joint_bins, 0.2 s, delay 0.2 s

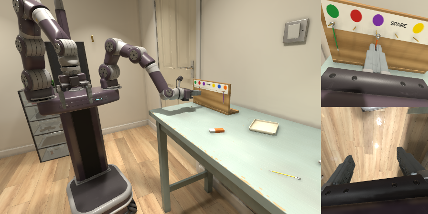R joints -23 12 1 126 0 42 23, 343 -67 157, 0 0 -100, 0 100 0, 94. L joints 30 26 72 53 54 -65 156, 442 596 98, 21 97 -11, 98 -22 -1, 1. Torso joints 634. Base. Camera 1109 -177 322, -78 56 -29, 59 80 -6

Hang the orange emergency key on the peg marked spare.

128 128 128 128 128 128 128 255 125 143 116 116 135 131 119 11 128 128 128 128
